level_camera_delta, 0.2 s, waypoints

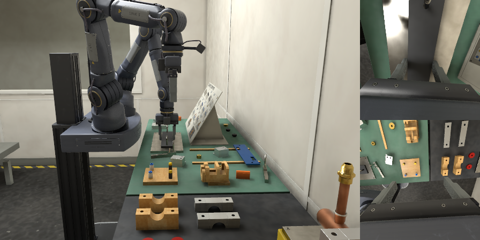R -23 135 890, 0 100 0, 4 0 -100, 110. L -65 421 1358, 0 100 0, 100 0 4, 56. Base. Camera 449, 0 24 97, 100 0 0

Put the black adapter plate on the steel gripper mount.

R500500500500500500500 L500501502501500500490 B500500500
